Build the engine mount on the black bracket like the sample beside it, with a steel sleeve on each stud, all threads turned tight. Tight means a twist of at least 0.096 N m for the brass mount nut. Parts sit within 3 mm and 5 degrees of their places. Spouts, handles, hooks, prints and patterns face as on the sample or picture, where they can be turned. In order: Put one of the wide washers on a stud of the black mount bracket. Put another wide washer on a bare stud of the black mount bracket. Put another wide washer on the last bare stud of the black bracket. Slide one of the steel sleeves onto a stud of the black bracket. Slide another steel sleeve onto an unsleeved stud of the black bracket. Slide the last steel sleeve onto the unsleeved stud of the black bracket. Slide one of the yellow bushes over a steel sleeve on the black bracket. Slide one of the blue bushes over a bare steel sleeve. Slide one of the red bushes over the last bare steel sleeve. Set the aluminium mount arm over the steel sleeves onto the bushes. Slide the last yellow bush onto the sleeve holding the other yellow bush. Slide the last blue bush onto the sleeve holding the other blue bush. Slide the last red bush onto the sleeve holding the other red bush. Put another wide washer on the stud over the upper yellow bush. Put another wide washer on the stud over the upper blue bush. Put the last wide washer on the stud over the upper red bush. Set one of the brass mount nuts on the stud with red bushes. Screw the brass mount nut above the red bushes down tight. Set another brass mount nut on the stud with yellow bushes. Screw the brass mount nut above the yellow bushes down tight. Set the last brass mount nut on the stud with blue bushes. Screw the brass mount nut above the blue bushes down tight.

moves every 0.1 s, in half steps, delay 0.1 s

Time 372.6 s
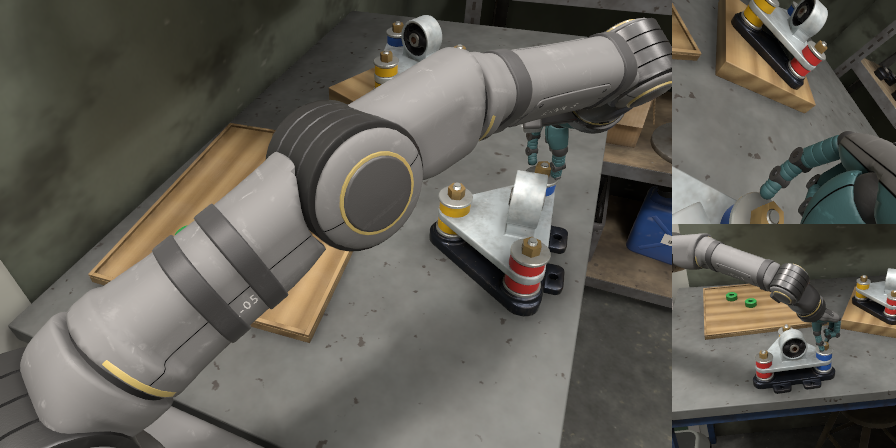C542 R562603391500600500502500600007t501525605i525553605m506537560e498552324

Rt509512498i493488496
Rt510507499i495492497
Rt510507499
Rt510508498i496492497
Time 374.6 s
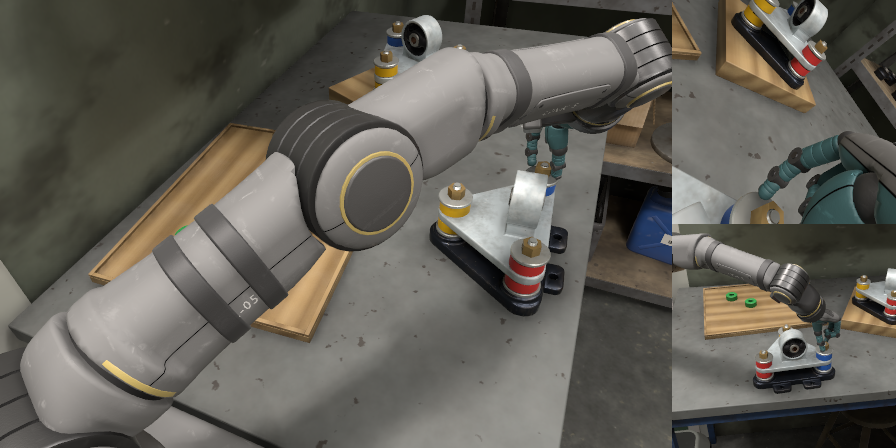C542 R562603391500600500502500600005t500527605i525551605m506537560e498552324

Rt511508499i495491497
hold
Rt510507498i495492497
Rt510509497
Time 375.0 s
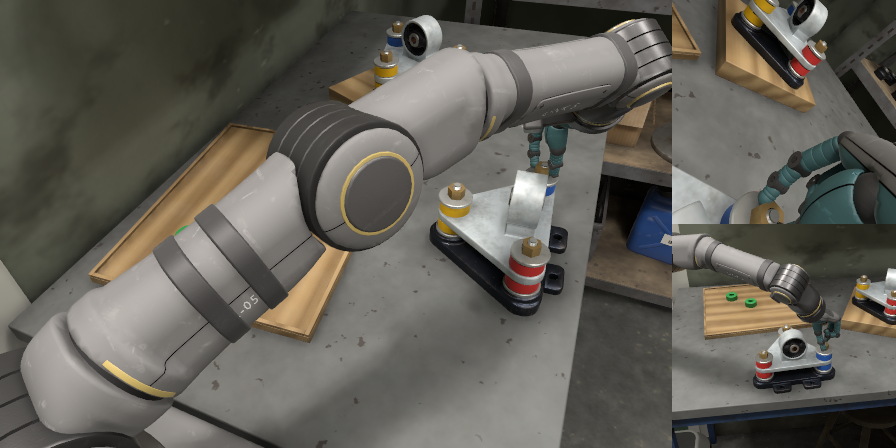C542 R562603391500600500502500600001t504529605i523548605m506537560e498552324

Rt510509497i495492496
Rt510510497i495491496
Rt510511496i495490496
Rt509512496
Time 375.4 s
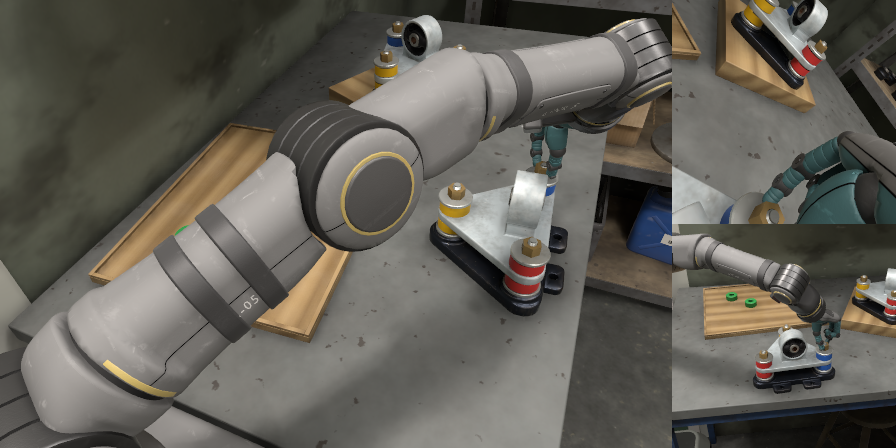C542 R562603391500600500502500600004t508527605i518551605m506537560e498552324

hold
Rt503500500i499501500
Rt502497500i499504500
Rt501496500i499505500
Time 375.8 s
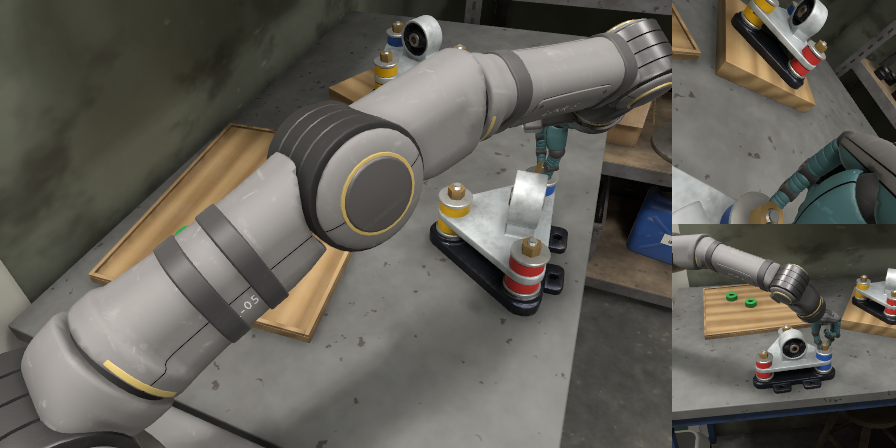C542 R562603391500600500502500600007t513525605i513552605m506537560e498552324

Rt498497499i501504499
Rt492499500i506501500
Rt487503500i511497500
Rt487506500i512494500
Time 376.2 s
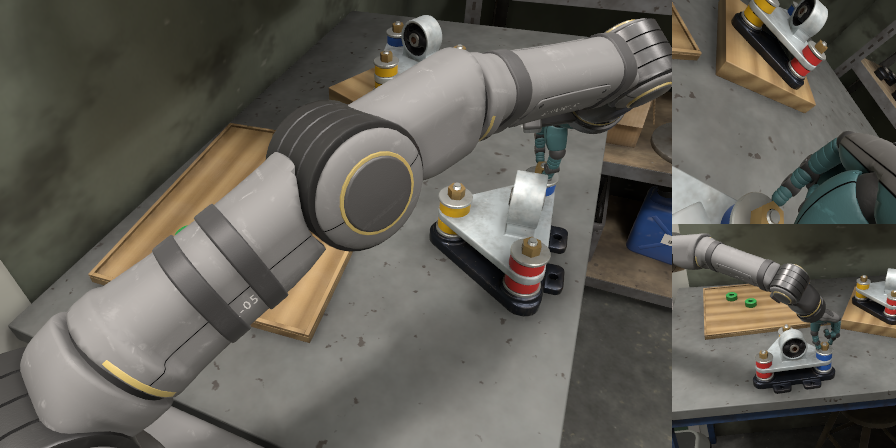C542 R562603391500600500502500600012t512522605i514557605m506537560e498552324

Rt493507499i507493499
Rt502510499i500491498
Rt509512498i495488497
Rt510512498i494488496
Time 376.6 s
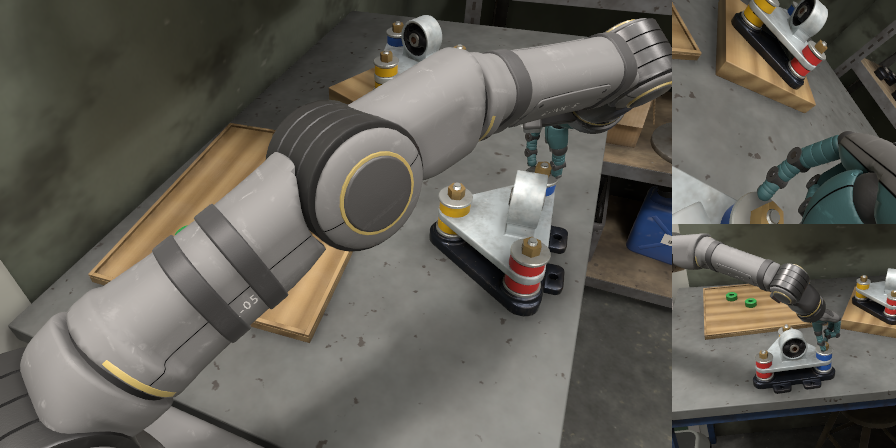C542 R562603391500600500502500600002t501529604i525550604m506537560e498552324

Rt510507499i495492497
Rt510507499
Rt511507498i495493497
Ri495492496
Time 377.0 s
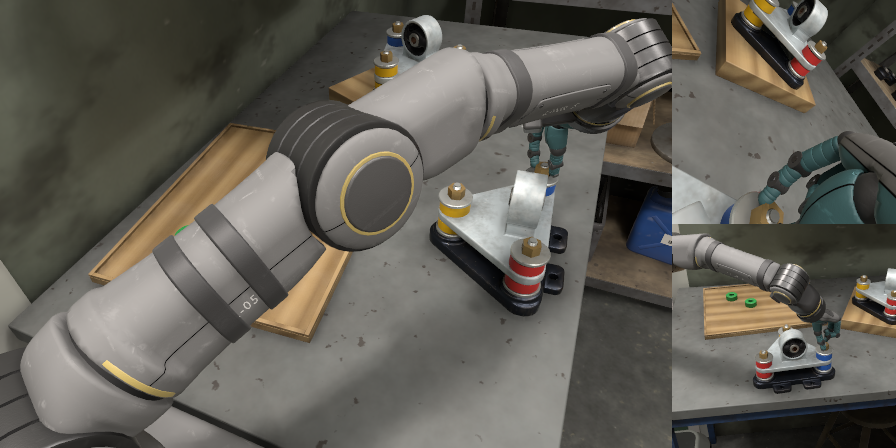C542 R562603391500600500502500600000t504529605i522548604m506537560e498552324

Rt511510497i495492496
Rt510511496i495491496
Rt510512496i496490496
hold
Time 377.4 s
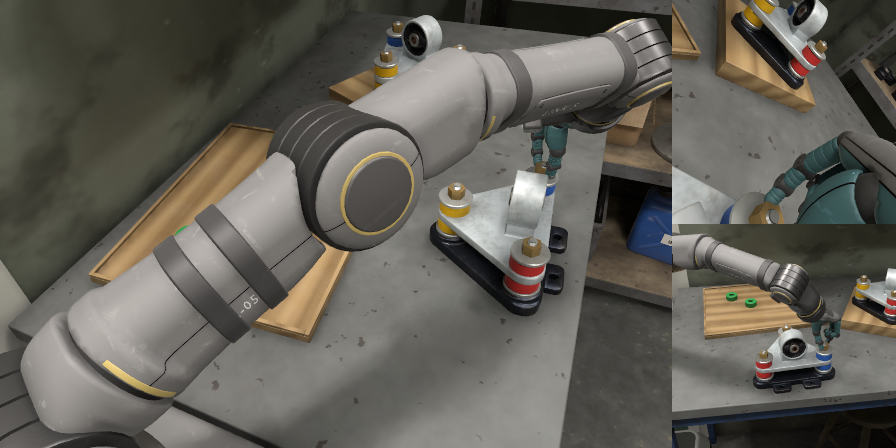C542 R562603391500600500502500600005t509527605i517551605m506537560e498552324

hold
Rt502498499i499503500
Rt501495499i499505500
Rt500496500
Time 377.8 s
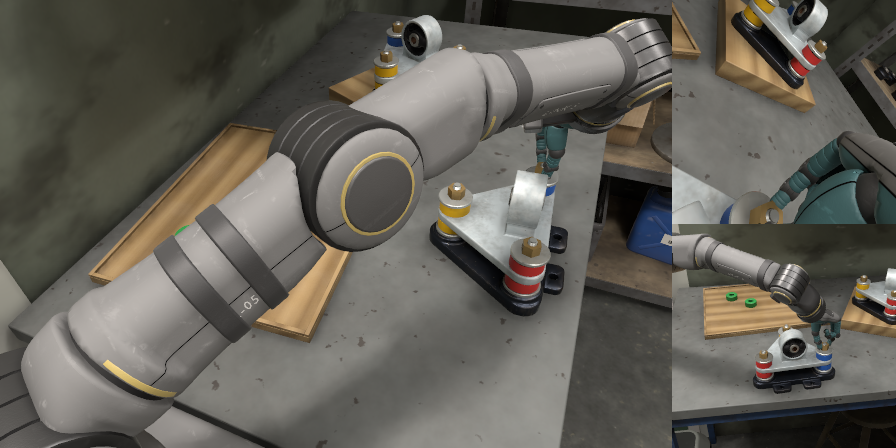C542 R562603391500600500502500600007t514525605i513553605m506537560e498552324

Rt495498500i505502500
R500500500t489501500i510499500
Rt486505500i512495500
Rt490507500i509494500
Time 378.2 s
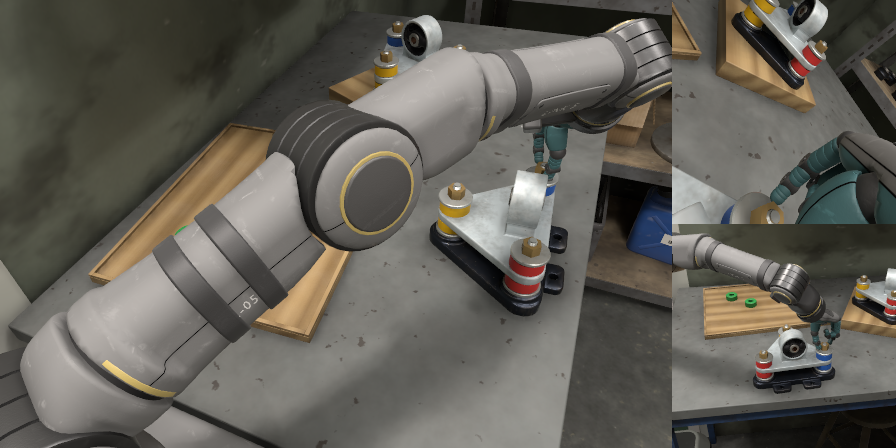C542 R562603391500600500502500600012t510522605i517556605m506537560e498552324

Rt498509500i502492499
Rt506512499i496489498
Rt510513498i494488496
Rt511508499i495492497
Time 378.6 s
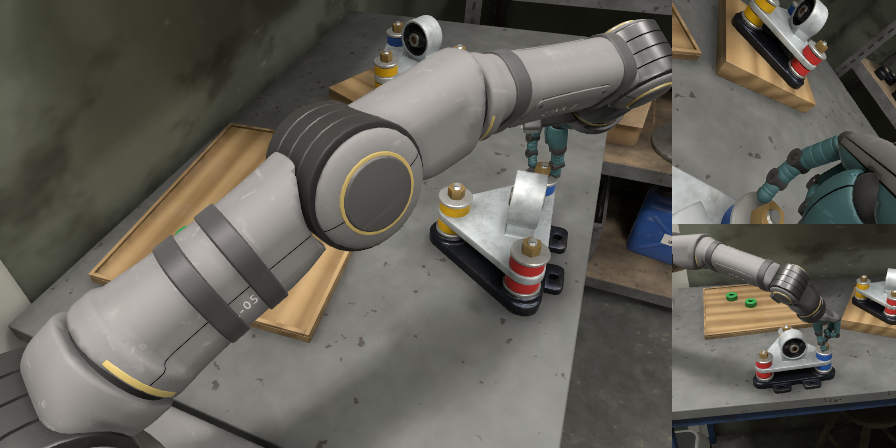C542 R562603391500600500502500600000t502530605i524548604m506537560e498552324

hold
Rt510507498i495492497
Rt510508497
Rt510509497i495491496
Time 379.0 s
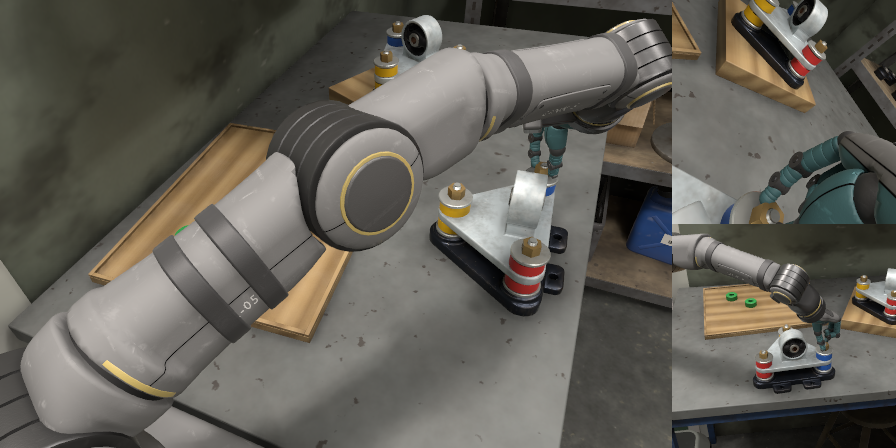C542 R562603391500600500502500600002t505529605i521549605m506537560e498552324

Rt510510496
Rt510512496i496490496
hold
Rt508513496i498489496
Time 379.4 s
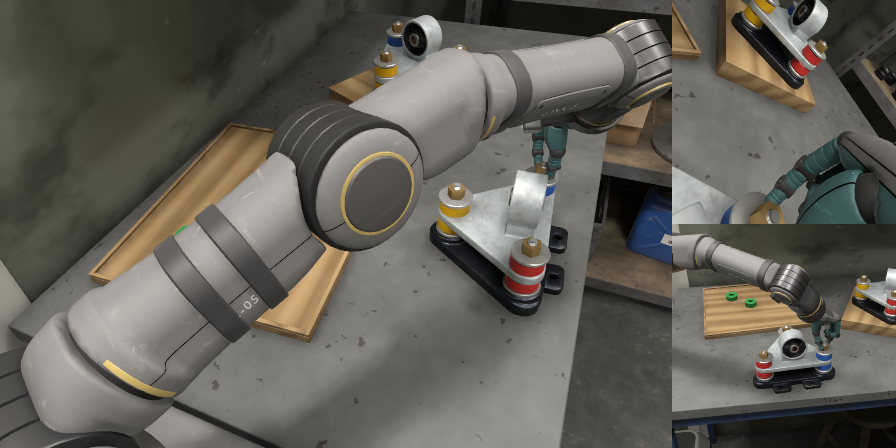C542 R562603391500600500502500600005t509526605i517551605m506537560e498552324

Rt504499500i498502500
Rt502496500i498505500
Rt501496500i499505500
Rt497497500i502503500
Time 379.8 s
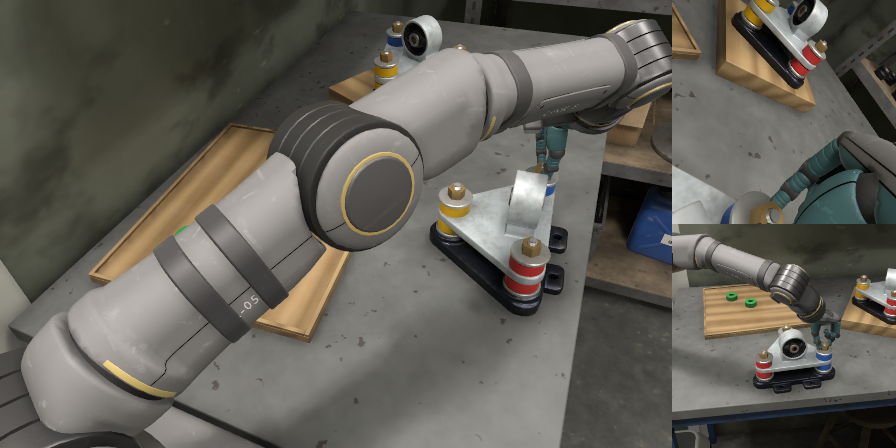C542 R562603391500600500502500600009t514524605i513554605m506537560e498552324

Rt491500500i508500500
Rt487504500i512496500
Rt488506500i512494500
Rt495508499i505493499
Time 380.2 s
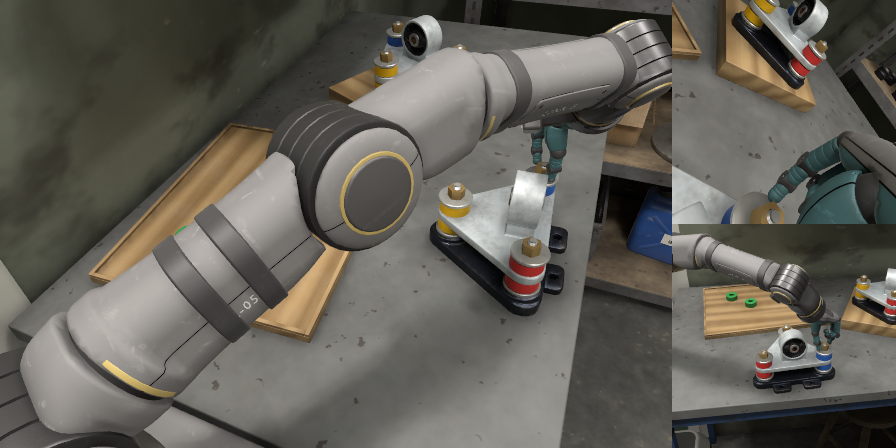C542 R562603391500600500502500600011t506522605i519556605m506537560e498552324

Rt503510499i498490498
Rt509513498i494488496
Rt511508499
Ri495492497
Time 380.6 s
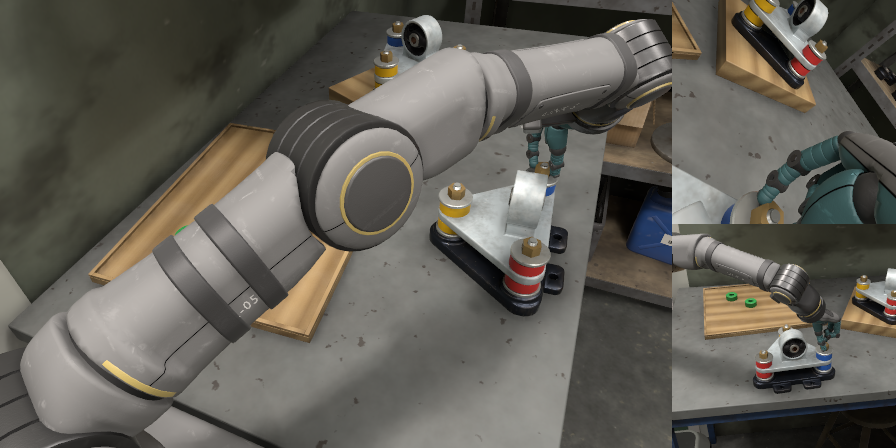C542 R562603391500600500502500600000t502530605i523548604m506537560e498552324

Rt510507498
Rt510508498i495492497
Rt510509497i495492496
Rt510510497i495491496
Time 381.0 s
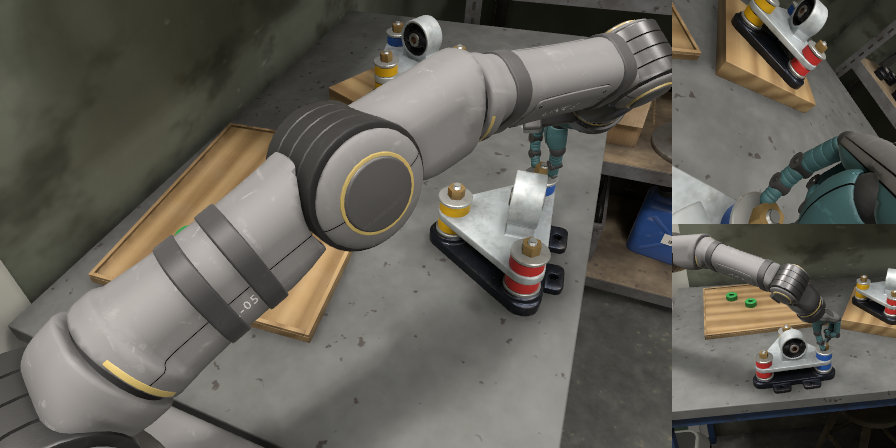C542 R562603391500600500502500600002t505528605i521549605m506537560e498552324

Rt510511496
Rt509512496i497490496
hold
Rt504500500i498501500
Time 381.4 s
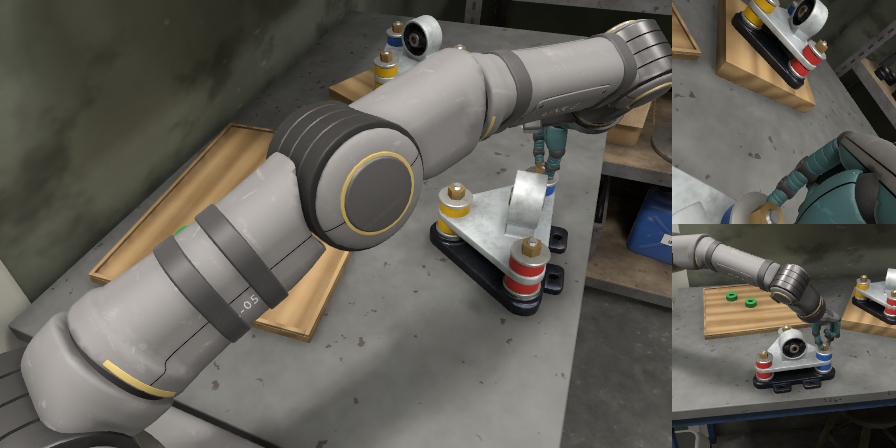C542 R562603391500600500502500600006t511526605i515552605m506537560e498552324

Rt502497499i499503500
Rt501496499i499505500
Rt499497500i500504500
Rt494498500i506502500
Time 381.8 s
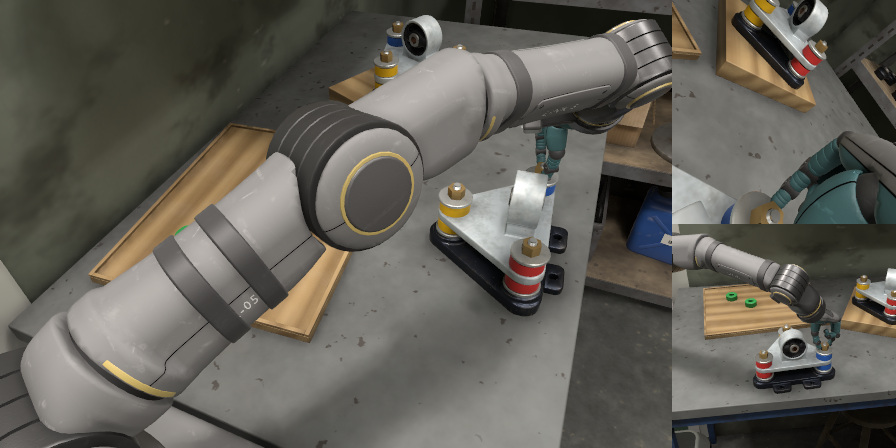C542 R562603391500600500502500600010t514523604i513555605m506537560e498552324

Rt489502500i511498500
Rt487506500i512494500
Rt492507500i508493500
Rt500509500i501491499
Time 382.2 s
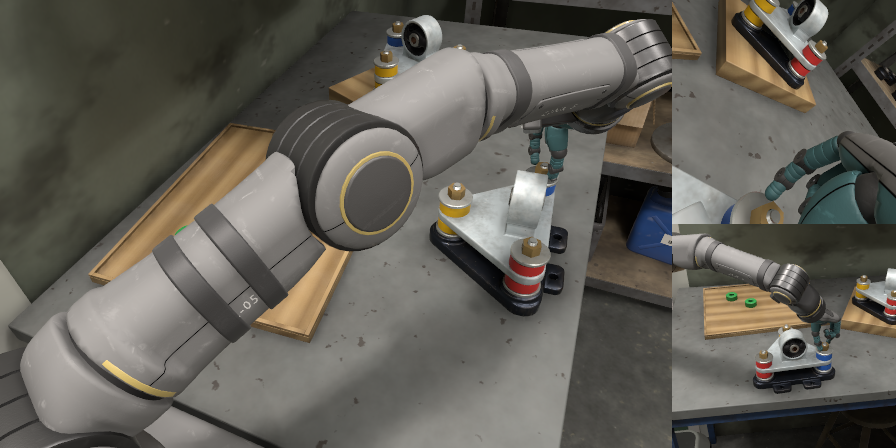C542 R562603391500600500502500600010t504523605i522555605m506537560e498552324

Rt507512499i495489497
Rt509512498i493488496
Rt510508499i495492497
hold
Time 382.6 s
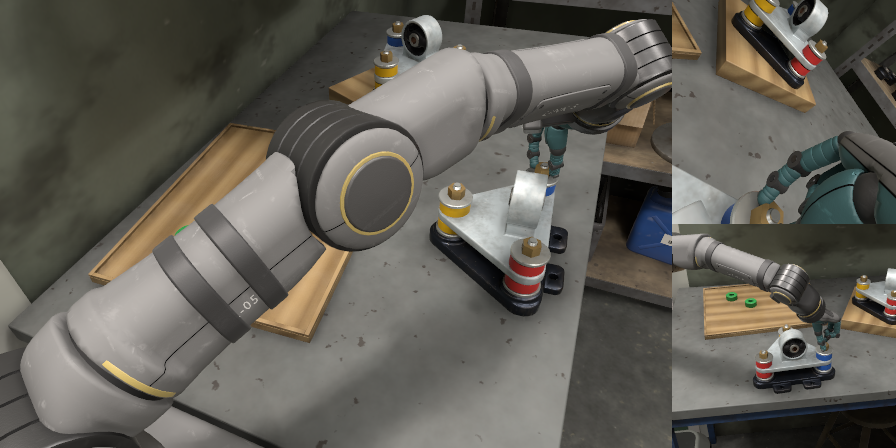C542 R562603391500600500502500600000t503530605i523548605m506537560e498552324

Rt510508498i496492497
Rt510509497i496492496
Rt510510496i495491496
Rt510511496i495491496
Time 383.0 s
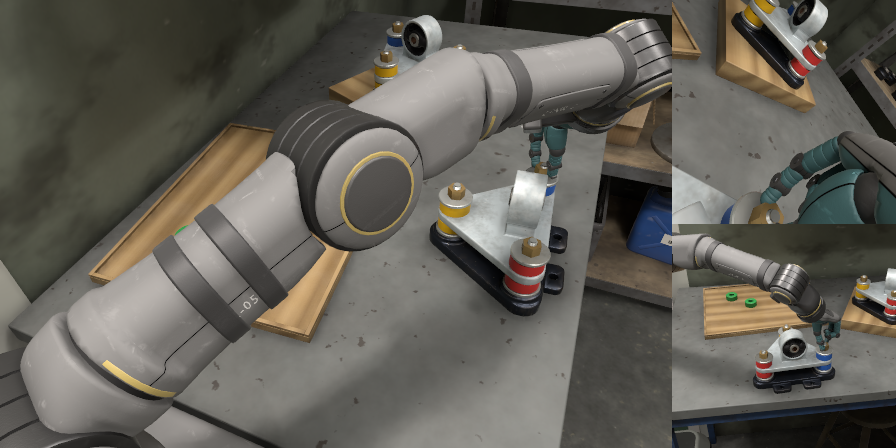C542 R562603391500600500502500600003t506528605i520550605m506537560e498552324

Rt509512496
Rt508513496
hold
Rt502499500i498502500
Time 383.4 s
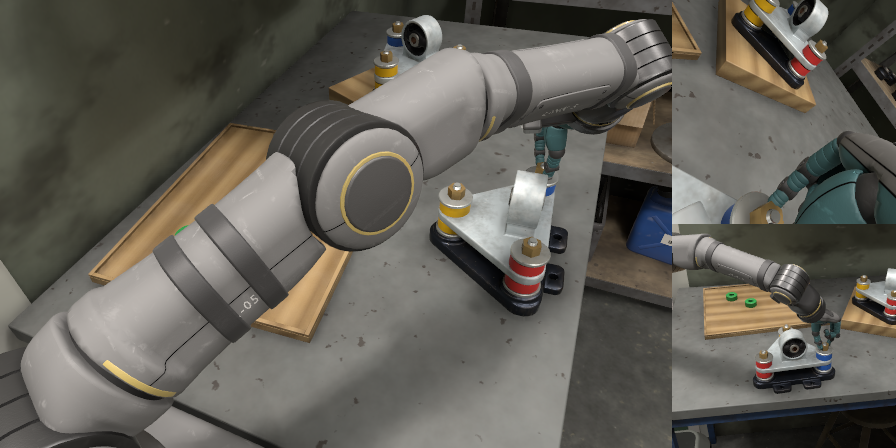C542 R562603391500600500502500600006t512526605i514552605m506537560e498552324

Rt502496500i498505500
Rt501495500
R500500500t496497500i503503500
Rt490500500i509499500
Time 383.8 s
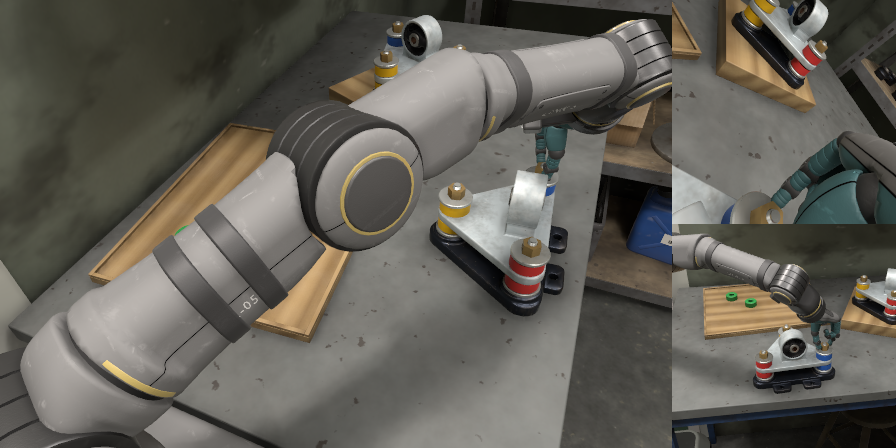C542 R562603391500600500502500600011t514523605i513556605m506537560e498552324

Rt486505500i512496500
Rt489507499i510494499
Rt497509499i504493499
Rt505511499i497490498
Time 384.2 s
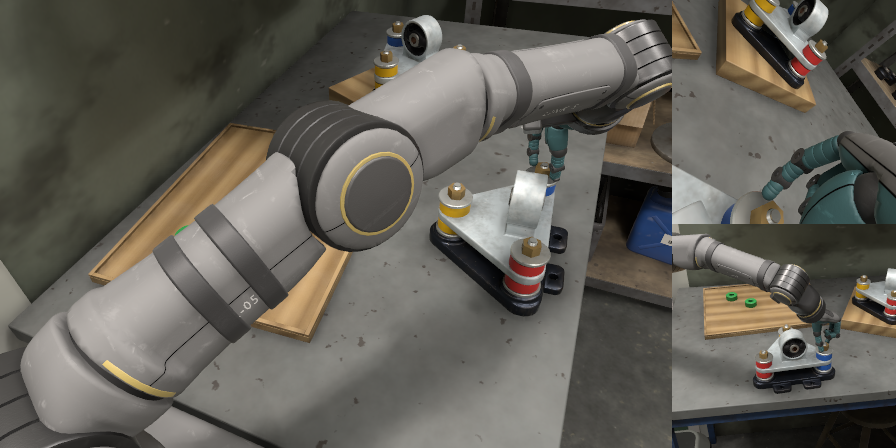C542 R562603391500600500502500600008t501525605i524553605m506537560e498552324

Rt510512498i494488497
Rt511508499
Ri496492497
Ri496492497
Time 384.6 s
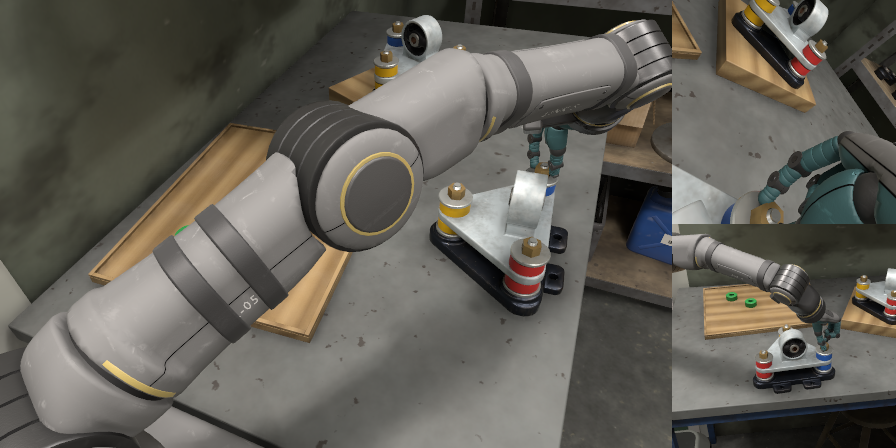C542 R562603391500600500502500600000t503530605i523548605m506537560e498552324

Rt510508497i495492496
Rt510509497i495491496
Rt510510496i495491496
Rt510511496i496490496
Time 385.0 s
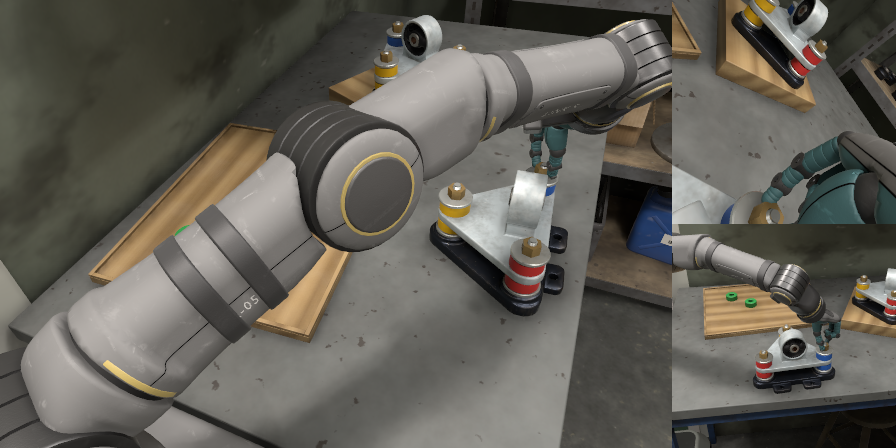C542 R562603391500600500502500600004t507527605i519550605m506537560e498553324

Rt509512496
hold
Rt503500500i498501500
Rt502497500i498504500
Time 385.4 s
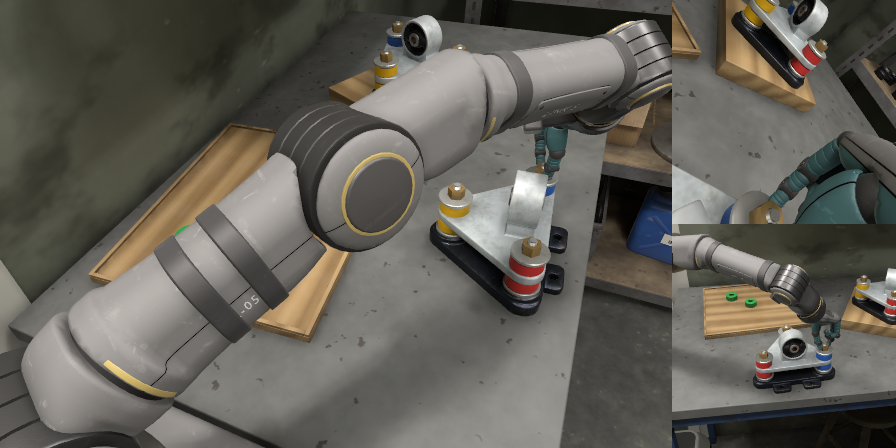C542 R562603391500600500502500600006t512526605i514552605m506537560e498553324

Rt501495500i498505500
Rt498497500i501503500
Rt493499500i507501500
Rt488503500i512497500
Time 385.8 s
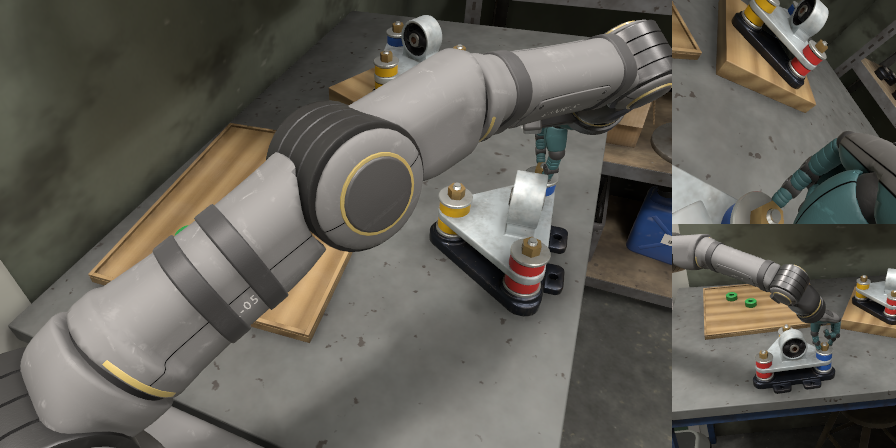C542 R562603391500600500502500600012t513522605i513556605m506537560e498553324

Rt488506500i512495500
Rt493507499i506493499
Rt501510499i499491498
Rt508512498i494488497
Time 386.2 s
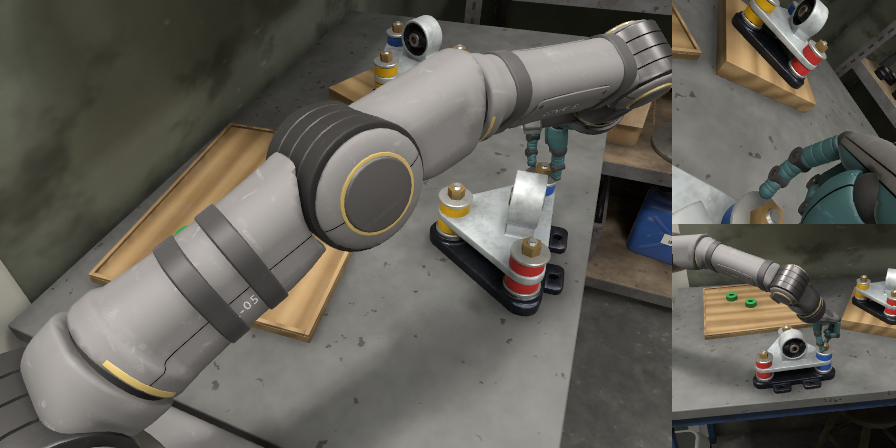C542 R562603391500600500502500600006t501526605i525552605m506537560e498552324

Rt509512498i494488496
Rt510507499i495492497
Rt510507499
Rt511508498
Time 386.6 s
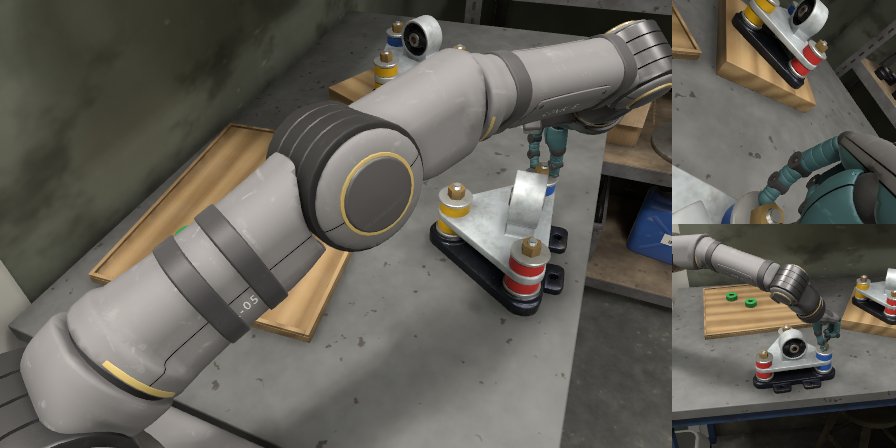C542 R562603391500600500502500600000t503530605i522548605m506537560e498552324

Rt510509497i495491496
Rt510510496
Rt510511496i495490496
Rt509512496
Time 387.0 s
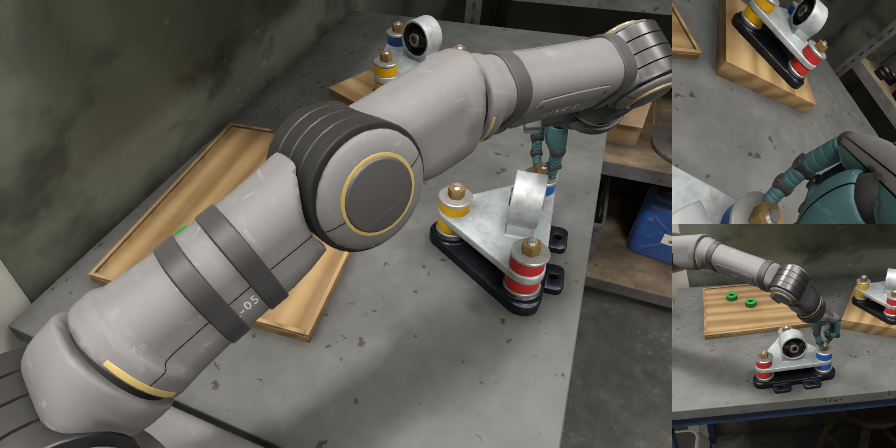C542 R562603391500600500502500600005t508527605i518551605m506537560e498553324

hold
Rt506513496
Rt502498500i498503500
Rt502495500i499505500
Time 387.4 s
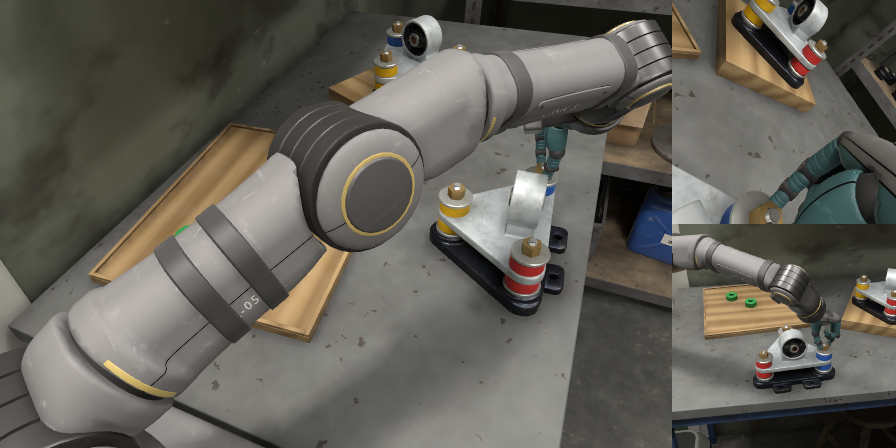C542 R562603391500600500502500600006t513526605i514552605m506537560e498553324

Rt500496500
Rt495498500i505503500
Rt489501500i510499500
R500500500t486505500i512495500
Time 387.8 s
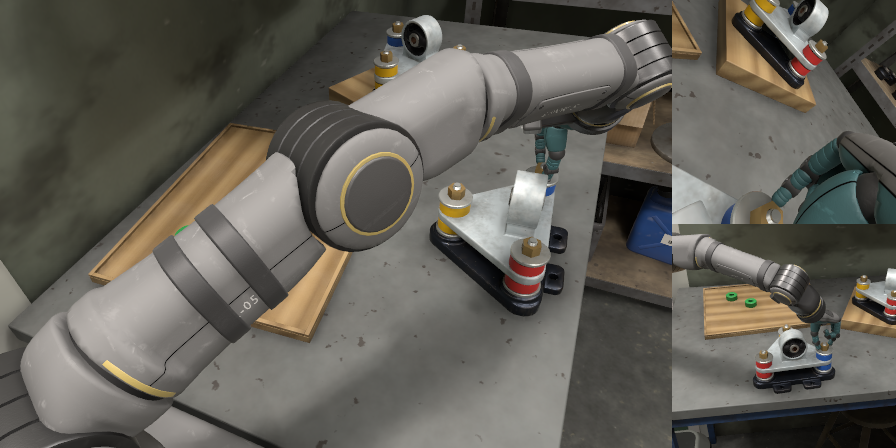C542 R562603391500600500502500600012t513522605i514557605m506537560e498553324

Rt490507499i509493499
Rt498509499i502492499
Rt506512499i496489498
Rt510512498i494488496
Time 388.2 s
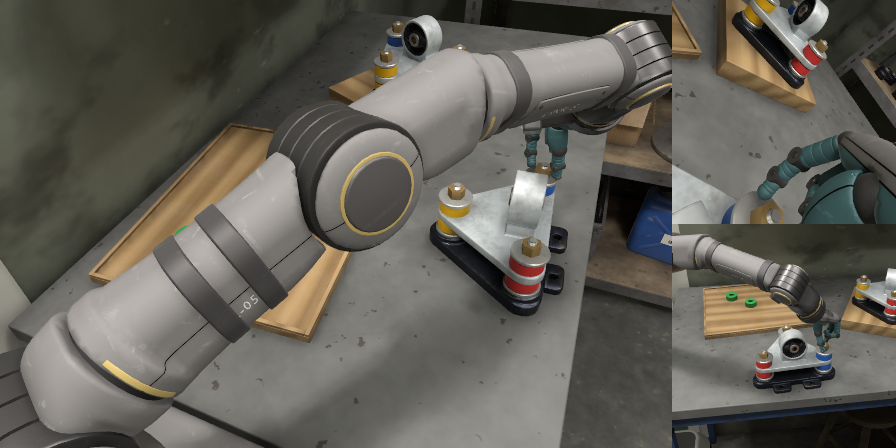C542 R562603391500600500502500600003t500528605i525550604m506537560e498552324

Rt511508499i495492497
hold
Ri495492497
Rt510508497i495492496
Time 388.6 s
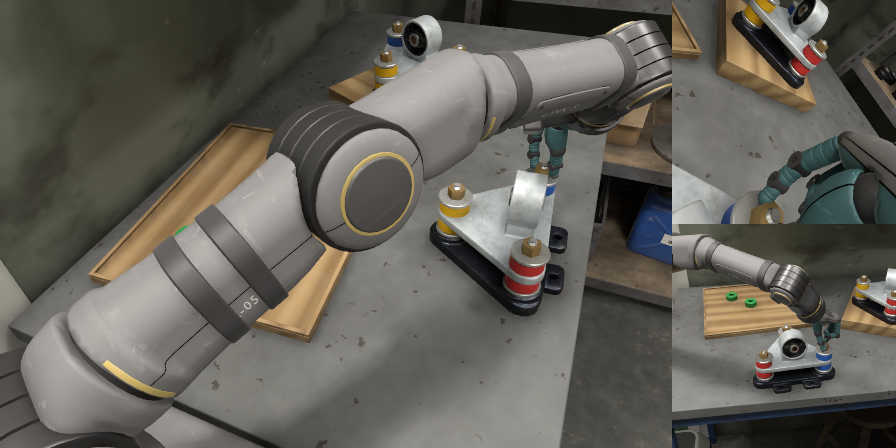C542 R562603391500600500502500600001t504529605i523548605m506537560e498553324

Rt510509497i495491496
Rt510510496i495491496
Rt510512496i496490496
hold
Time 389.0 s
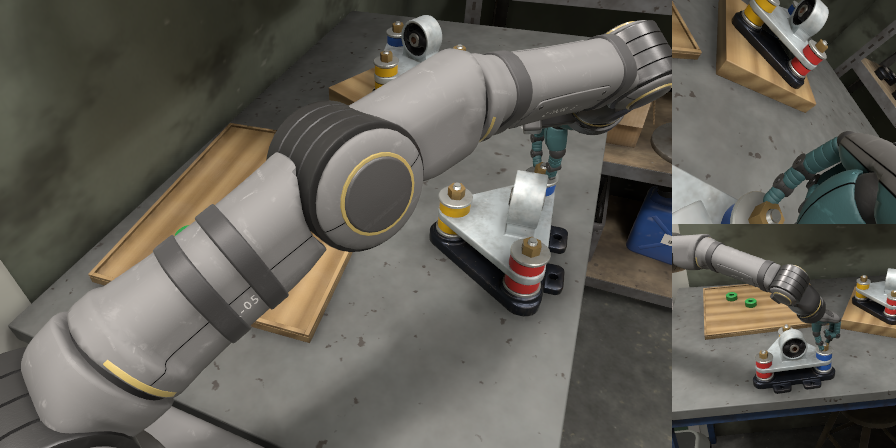C542 R562603391500600500502500600005t508527605i518551605m506537560e498553324

Ri499489496
Rt503499500i498502500
Rt502496499i498504500
Rt502495500i499505500
